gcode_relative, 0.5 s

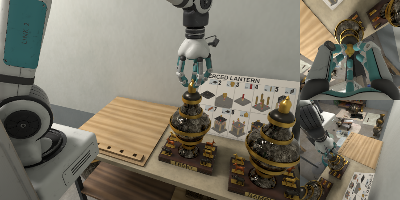R 465 -312 354, -1 0 -100, -100 0 1, 38, tips 0 -27 147, 26 -8 147, 16 22 147, -16 22 146, -25 -8 147. Base. Camera -187 -435 641, 80 36 -48, 38 -92 -5

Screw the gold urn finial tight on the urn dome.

G91 G1 X-49.7 Y32.9 Z56.3 A0.0 B0.0 C0.0 S62.5
M100 (thumb) 0.0 -13.8 0.0
M100 (index) 12.8 -4.2 -0.1
M100 (middle) 8.6 11.4 -0.1
M100 (ring) -7.9 10.7 0.7
M100 (little) -13.7 -5.2 0.5
